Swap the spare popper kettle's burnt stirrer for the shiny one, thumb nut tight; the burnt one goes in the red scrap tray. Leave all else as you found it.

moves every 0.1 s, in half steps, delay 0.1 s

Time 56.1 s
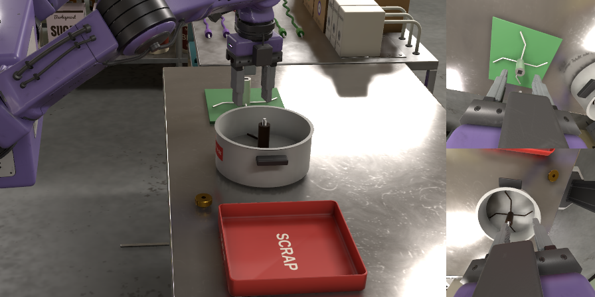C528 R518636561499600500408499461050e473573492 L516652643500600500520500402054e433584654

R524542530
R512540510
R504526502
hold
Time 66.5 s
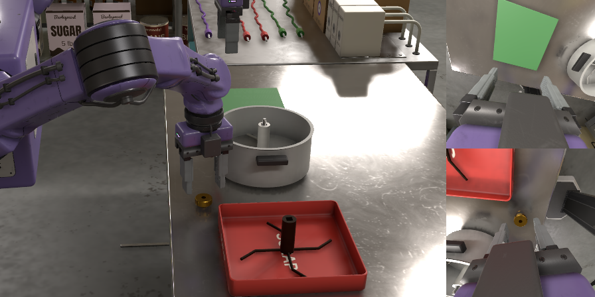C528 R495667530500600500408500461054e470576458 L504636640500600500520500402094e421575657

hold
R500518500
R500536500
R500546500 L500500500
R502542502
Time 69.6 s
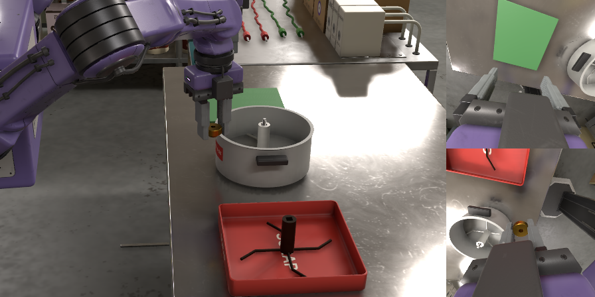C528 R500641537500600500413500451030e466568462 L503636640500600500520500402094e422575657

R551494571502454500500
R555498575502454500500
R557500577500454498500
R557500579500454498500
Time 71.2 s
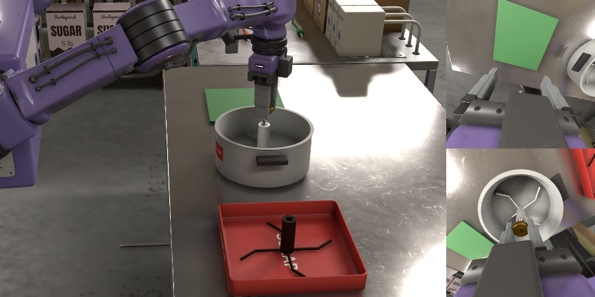C528 R524646569500600500465500406030e477582500 L504636640500600500520500402094e421575657

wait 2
R500500500
R500506500
R500510500500498500500
R500512500500494498500
R500512498500490498500
R500512498500486500500
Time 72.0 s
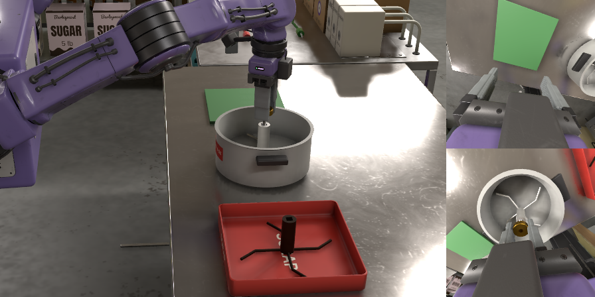C528 R524648569500600500466500406030e477583500 L504636640500600500520500402094e421575657

R500512498500484500500
R500512500500482500500
R500510500500486500500
hold
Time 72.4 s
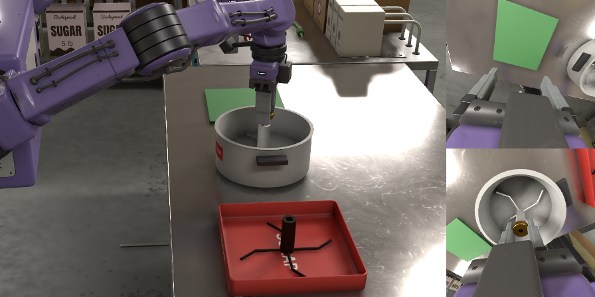C528 R524650569500600500475500403030e477584500 L503636640500600500520500402094e421575657

hold
hold
R500500500500536500500
R500500500500574500500e494492506
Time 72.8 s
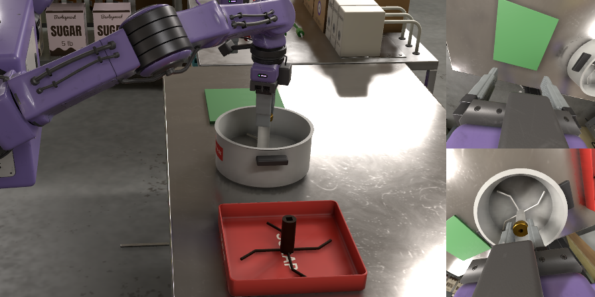C528 R524651569500600500478500402030e478584500 L503636640500600500520500402094e421575657

R500500500500610500500
R500500500500626500500
R500500500500634500500
R500500500500636500500
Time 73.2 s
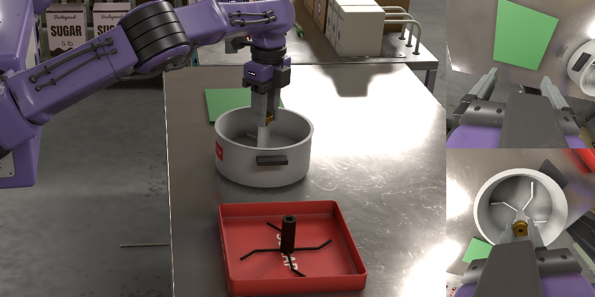C528 R524651569500600500430500429030e477583501 L503636640500600500520500402094e422575657

R500500500500636500500
R500500500500636500500
R500500500500636500500e492488504
R500500500500636500500
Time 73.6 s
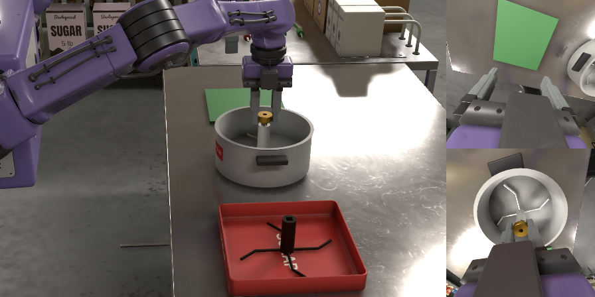C528 R524651569500600500400500504030e476583501 L503636640500600500520500402094e422575657

R500500500500636500500
R500500500500636500500
R500500500500636500500
R500500500500636498500
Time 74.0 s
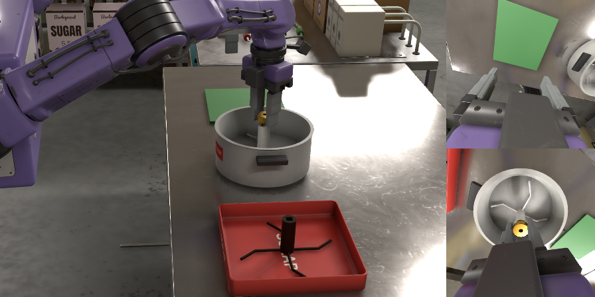C528 R524651569500600500436500577030e475581502 L503636640500600500520500402094e422575657

R500500500500636498500e492488508
R500500500500636500500
R500500500500636498500
R500500500500636498500
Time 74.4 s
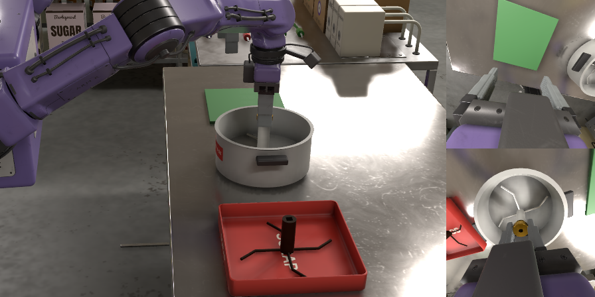C528 R524651569500600500514500599030e474579503 L503636640500600500520500402094e422575657

R500500500500636498500e490488510
R500500500500636498500
R500500500500636498500
R500500500502636498500
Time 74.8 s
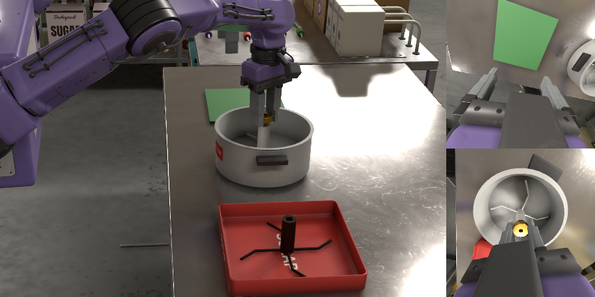C528 R524651569500600500582500557030e473578505 L504636640500600500520500402094e422575657

R500500500502636498500e486486514
R500500500500634498500
R500500500500626498500
R500500500500612498500
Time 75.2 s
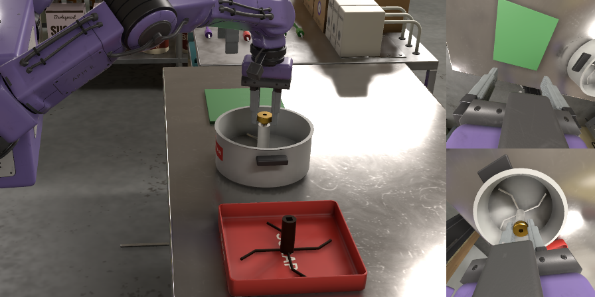C528 R524651569500600500597500477030e471576507 L504636640500600500520500402094e422575657

R500500500500574498500
R500500498500538498500
hold
hold
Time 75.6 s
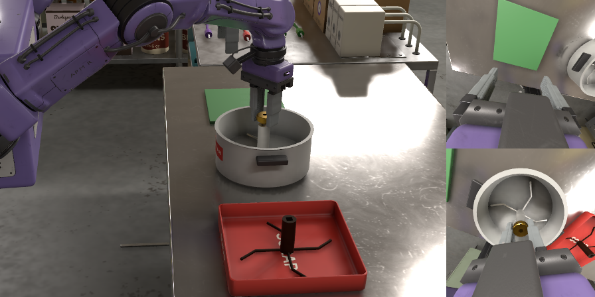C528 R524651569500600500573500432030e470575509 L504636640500600500520500402094e422575657

hold
R500500500500462500511
R500500500500424500500
R500500500500390500500
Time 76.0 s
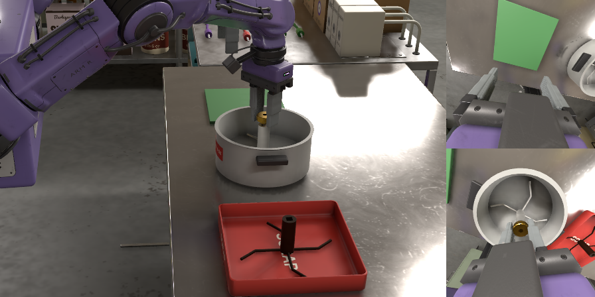C528 R524651569500600500576500435041e470575508 L503636640500600500520500402094e421575657

R500500498500376500500
R500500500500368500500
R500500500500364500500e508508490
R500500500500364500500
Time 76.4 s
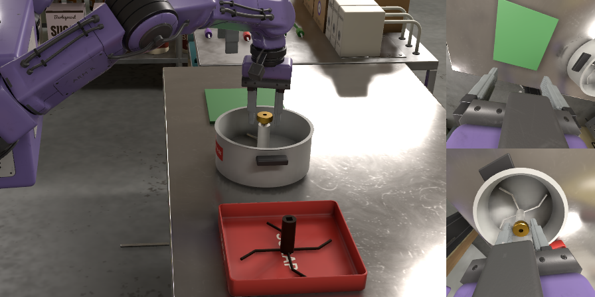C528 R524651569500600500600500501041e472577506 L504636640500600500520500402094e421575657

R500500500500364498500
R500500500500364500500
R500498500500364500500
R500500500500364500500
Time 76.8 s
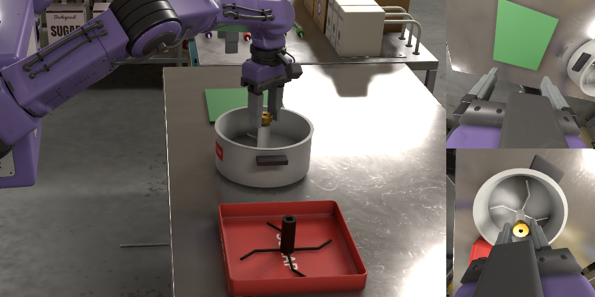C528 R524651569500600500567500575041e474578504 L503636640500600500520500402094e421575657

R500500500500364500500e504504494
R500500500500364500500
R500500498500364500500
R500500500500364500500
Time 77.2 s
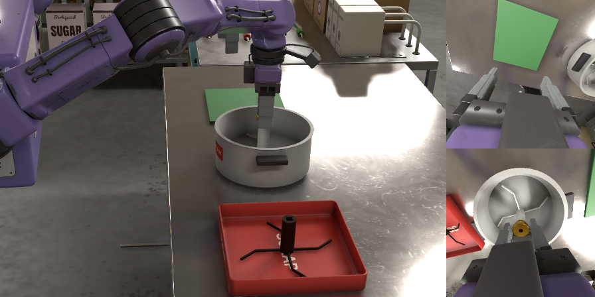C528 R524651569500600500489500599041e475580503 L504636640500600500520500402094e422575657

R500500500500364500500
R500500500500364498500
R500498500500364500500
R498500500500364500500
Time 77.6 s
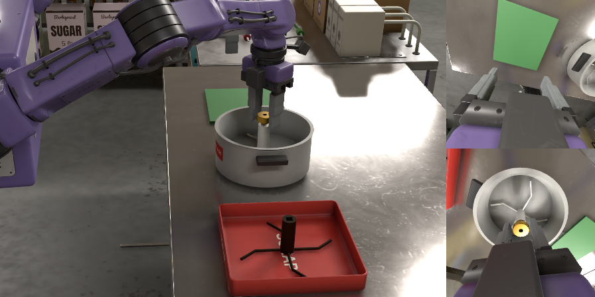C528 R524651569500600500413500550041e476582501 L504636640500600500520500402094e422575657

R500500500500364500500
R500500498500364500500e500502498
R500500500500364500500
R500500500500364500500
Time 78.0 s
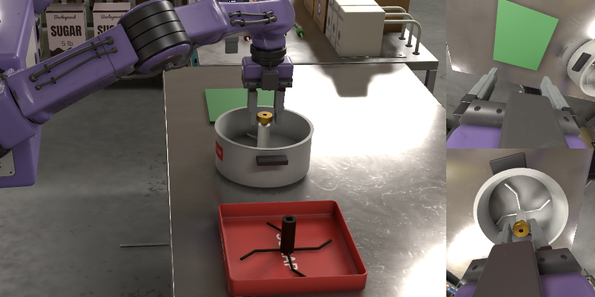C528 R524651569500600500402500480041e477583500 L503636640500600500520500402094e422575657

R500498500500366500500
R500498500500374500500
R500500498498388500500
R498500500500426500500
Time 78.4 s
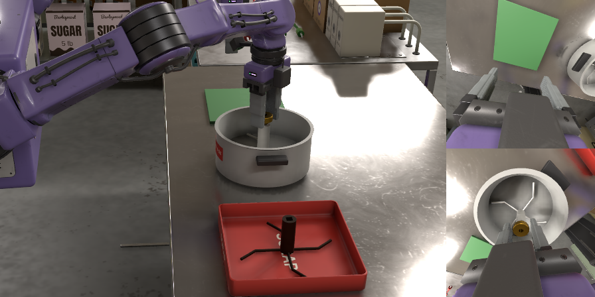C528 R524651569500600500456500410041e477584500 L503636640500600500520500402094e421575657

R500500500500470500460
R500500500500526500500
R500500500500572500500
R500500500500608500500
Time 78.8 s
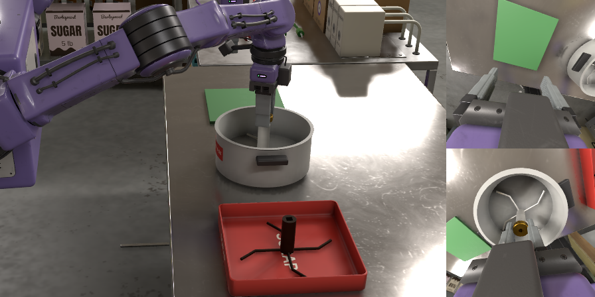C528 R524651569500600500473500404030e478584500 L503636640500600500520500402094e422575657

R500500500500626500500e494490506
R500500500500634500500
R500500500500634500500
R500502500500636500500
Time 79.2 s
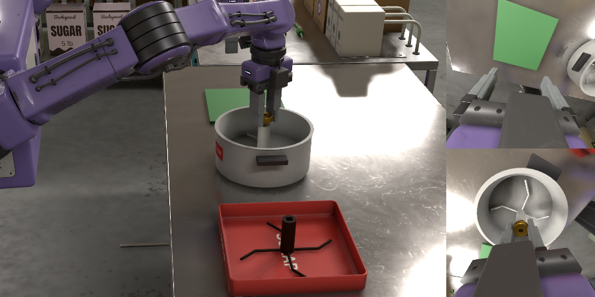C528 R524651569500600500416500445030e477583501 L503636640500600500520500402094e422575657

R500502500500636500500
R500502500500636500500
R500502500500636500500e492490504
R500502500502636500500
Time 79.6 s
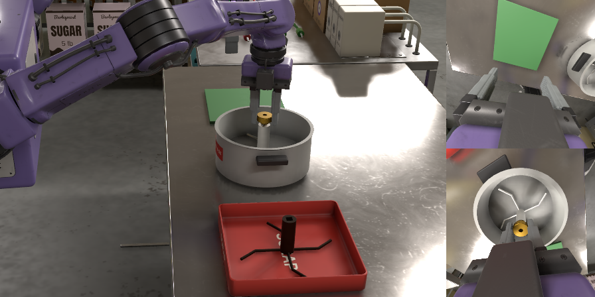C528 R524651569500600500403500525030e476582501 L503636640500600500520500402094e422575657

R500502500502636500500
R500502500500636500500
R500502500500636500500
R500502500500636500500
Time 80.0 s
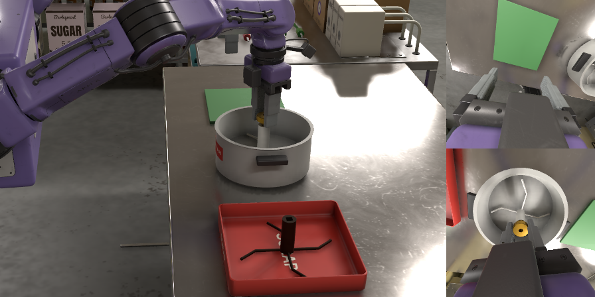C528 R524651569500600500453500588030e475581502 L503636640500600500520500402094e422575657

R500502500502636500500e492488508
R500502500502636500500
R500502500500636500500
R500502500500636500500
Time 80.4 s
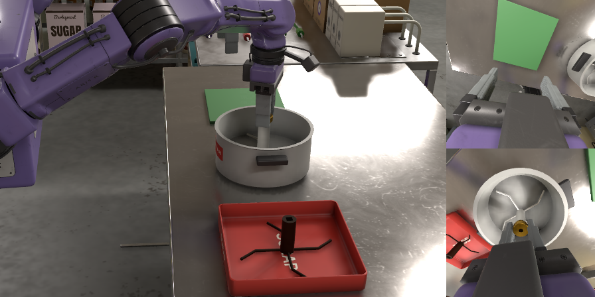C528 R524651569500600500534500594030e474579504 L503636640500600500520500402094e422575657

R500502500500636500500
R500502500500636500500
R500502500500636500500
R500502500500636500500e486486512
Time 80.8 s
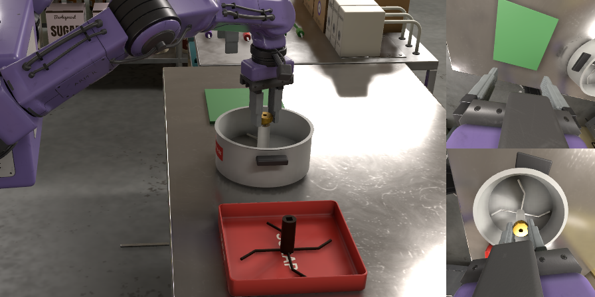C528 R524651569500600500592500538030e473578505 L503636640500600500520500402094e422575657

R500502500500636500500
R500502500500628500500
R500502500500612498500
R500502500500574500500
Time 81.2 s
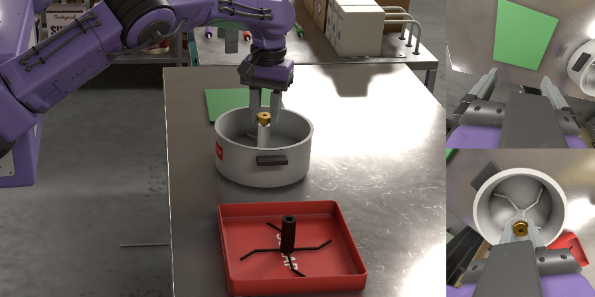C528 R524651569500600500591500458030e471576507 L503636640500600500520500402094e422575657

hold
hold
hold
R500502500500500500500
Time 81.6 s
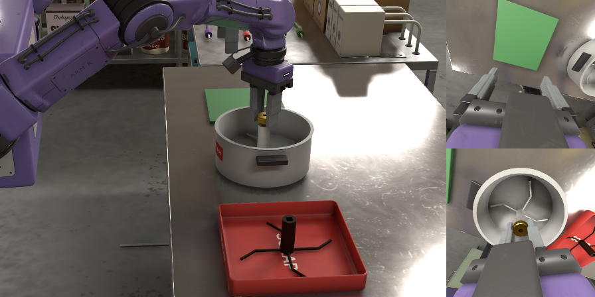C528 R524651569500600500573500431030e470575508 L503636640500600500520500402094e422575657

hold
hold
R500502500500462500511
R500502500500424500500
R500500500500388498500
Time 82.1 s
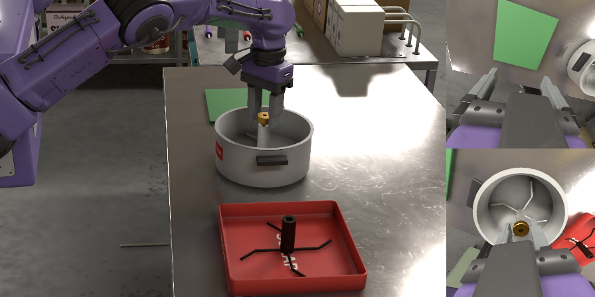C528 R524652569500600500580500439041e470575508 L503636640500600500520500402094e422575657

R500498498500374498500
R500498500500366500500
R500498500500364500500e508510492
R500500500500364500500
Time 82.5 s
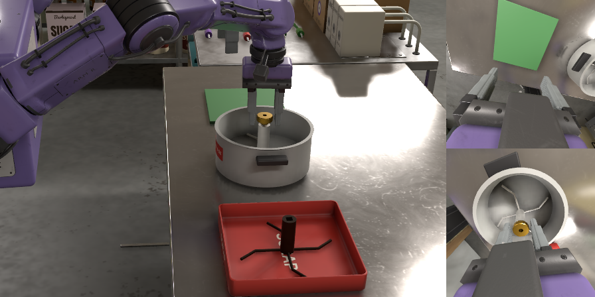C528 R524651569500600500599500512041e472577505 L503636640500600500520500402094e422575657

R500500500500364500500
R500500500500364500500
R500500500500364500500
R500500500500364500500
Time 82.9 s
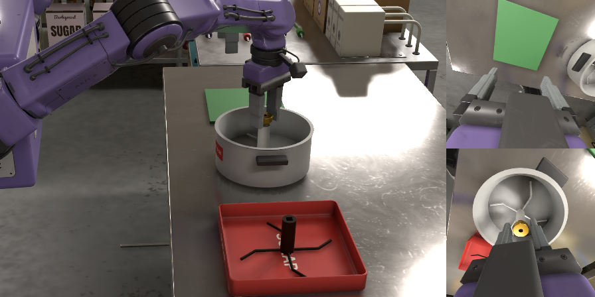C528 R524651569500600500558500581041e474579504 L503636640500600500520500402094e421575657

R500500500500364498500
R500500500500364498500e504502494
R500500498500364500500
R500500500498364500500
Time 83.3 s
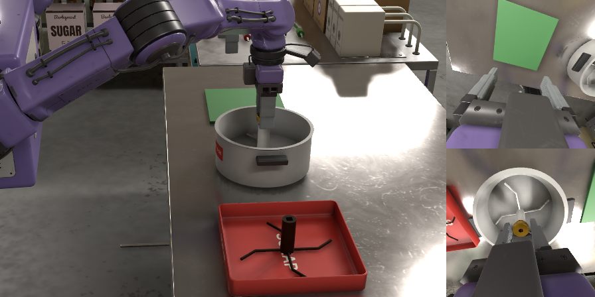C528 R524651569500600500479500598041e475581502 L504636640500600500520500402094e421575657

R500500500500364500500 L500500500
R500500500500364500500
R500500500500364500500
R500500498500364500500
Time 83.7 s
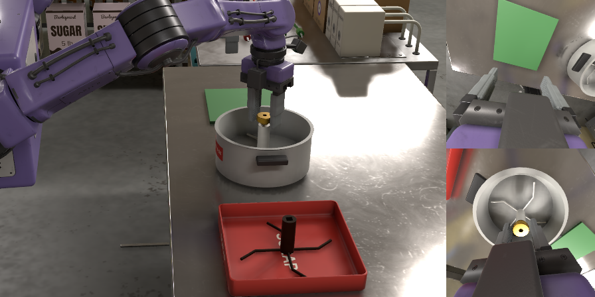C528 R524651569500600500413500550041e476582501 L504636640500600500520500402094e422575657

R500500500500364500500
R500500500500364500500e502502498
R498500500500364500500
R500500500500364500500
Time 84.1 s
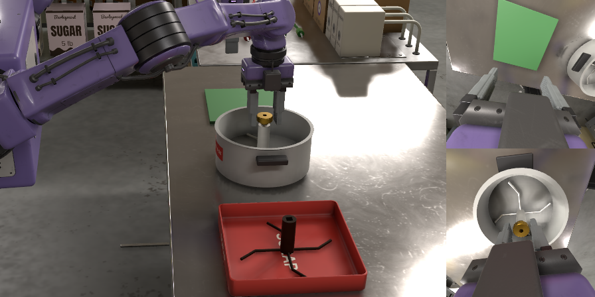C528 R524652569500600500405500469041e477583500 L504636640500600500520500402094e422575657

R500500500500366500500
R500500500500374500500
R500500500500390500500
R500498500500426500500
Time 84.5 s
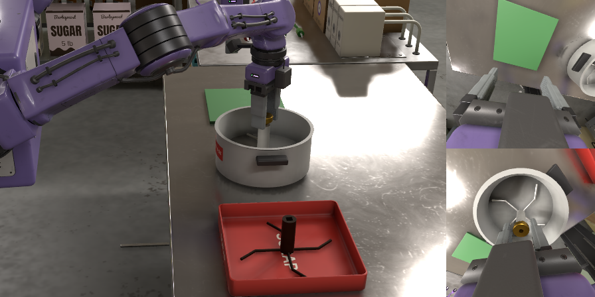C528 R524652569500600500456500410041e478584500 L504636640500600500520500402094e422575657

R500498498500470500460
R500500498500526500500
R500500500500572500500
R500500500500608500500e494492506
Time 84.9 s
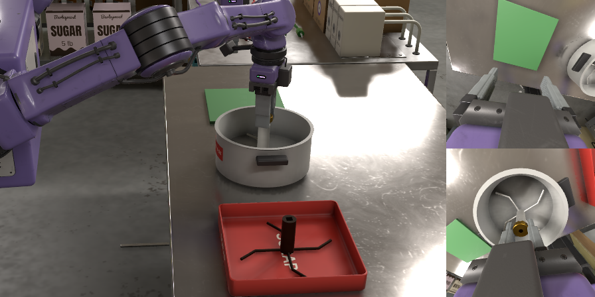C528 R524651569500600500467500406030e478584499 L504636640500600500520500402094e422575657

R500500500500626500500
R500500500500634500500
R500500500500636500500
R500500500500636500500
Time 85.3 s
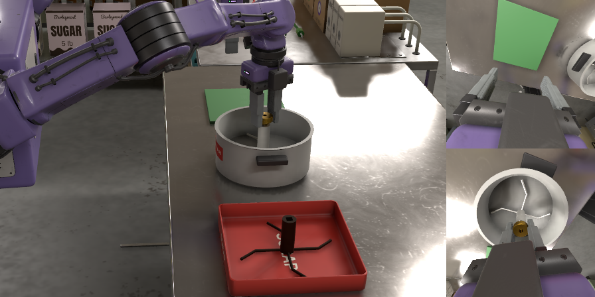C528 R524651569500600500411500454030e477583500 L503636640500600500520500402094e422575657

R500500500500636500500
R500500500500636500500
R500500500500636500500e494490508
R500500500500636500500
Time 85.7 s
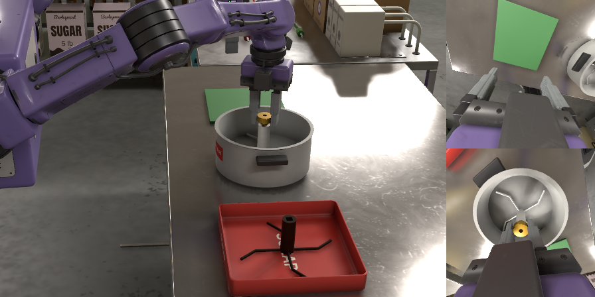C528 R524652569500600500406500535030e477583501 L504636640500600500520500402094e422575657

R500500500500636500500
R500500500502636500500
R500500500502636500500
R500500500500636500500e492490508
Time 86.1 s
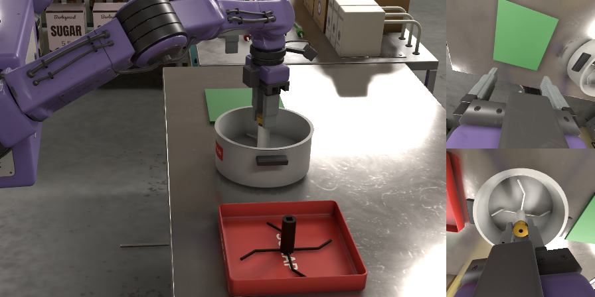C528 R524652569500600500463500593030e476581502 L504636640500600500520500402094e422575657

R500500500500636500500
R500500500502636500500
R500500500502636500500
R500502500500636500500e490490510
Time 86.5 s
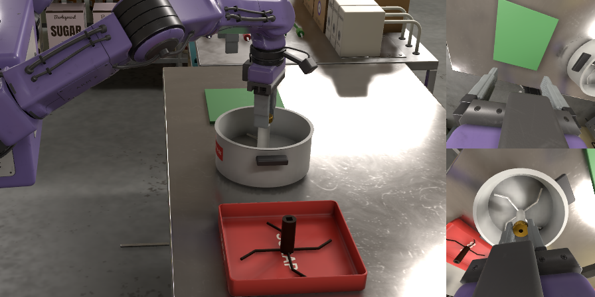C528 R524652569500600500544500590030e475580503 L504636640500600500520500402094e422575657

R500502500500636500500
R500502500500636498500
R500502498500636498500
R500502498500636498500
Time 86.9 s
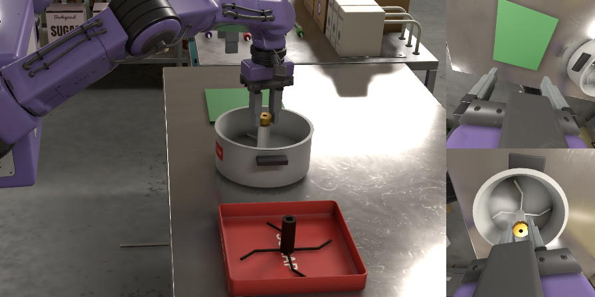C528 R524652569500600500596500528030e473578505 L504636640500600500520500402094e422575657

R500502498500634498500e486488512
R500502498500628498500
R500502498500612500500
R500502498500574500500
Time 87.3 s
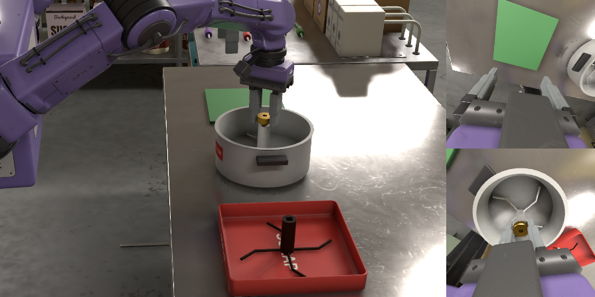C528 R524652569500600500587500451030e471576507 L504636640500600500520500402094e422575657

R500502498500536500500
hold
hold
hold
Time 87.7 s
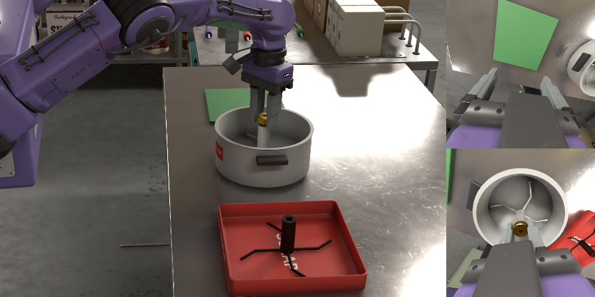C528 R524652569500600500573500431030e470576508 L504636640500600500520500402094e422575657

R500502498500462500511
R500502498500424500500
R500500500500390500500
R500498500500374498500
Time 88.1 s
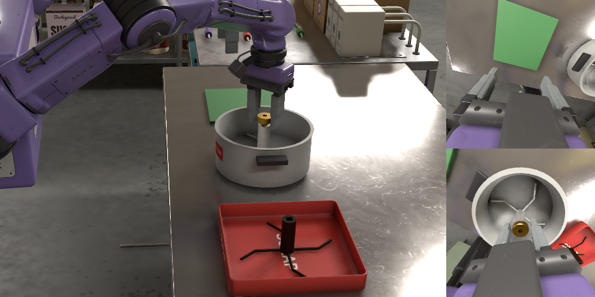C528 R524652569500600500588500453041e471576507 L504636640500600500520500402094e422575657

R500498500500366498500e508504490
R500500500500364500500
R498500500500364500500
R500500500500364500500
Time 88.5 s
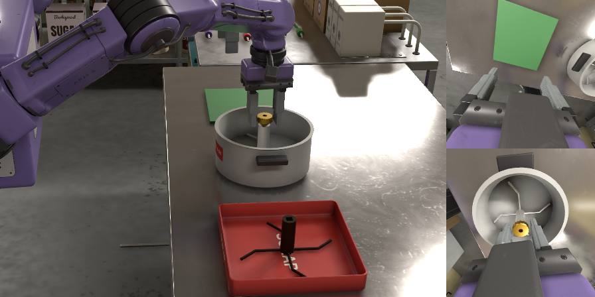C528 R524652569500600500595500532041e473578505 L504636640500600500520500402094e422575657

R500498500500364500500
R500500500500364500500
R500500500500364500500
R500500500500364498500e504504494
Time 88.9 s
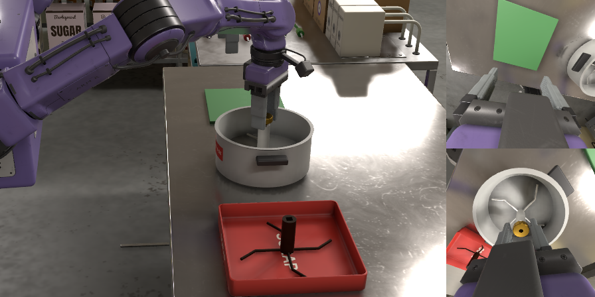C528 R524652569500600500540500592041e474580503 L504636640500600500520500402094e422575657

R500500498500364498500
R500500500500364500500
R500500500500364500500
R500500500500364500500
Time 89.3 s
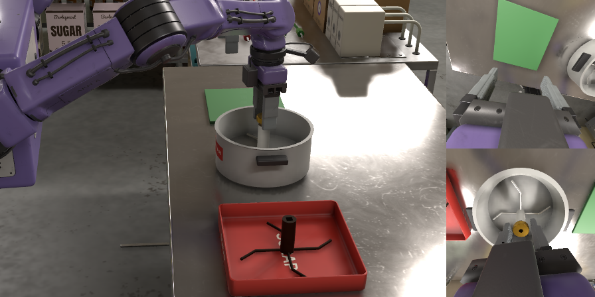C528 R524652569500600500459500591041e475581502 L503636640500600500520500402094e422575657

R500500500500364500500
R500500500500364500500
R500500500500364500500
R500498500500364500500e500500498
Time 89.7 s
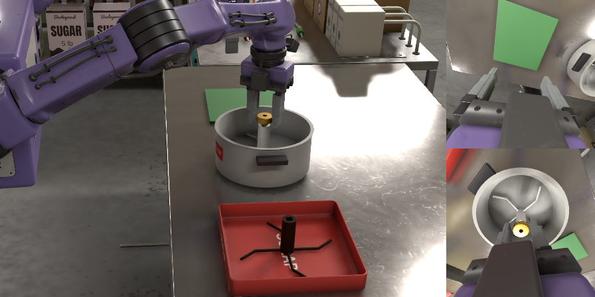C528 R524652569500600500405500531041e477583501 L504636640500600500520500402094e422575657

R500500500500364498500
R500500500500364500500
R498500500500364500500
R500500500500366500500
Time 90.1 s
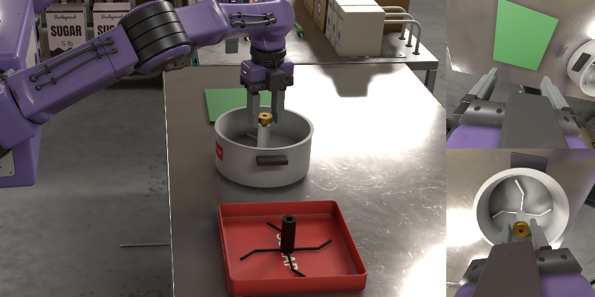C528 R524652569500600500413500450041e477583500 L504636640500600500520500402094e422575657

R500500498500374500500
R500500498498390500500
R500498500498426500500
R500500500500470500460
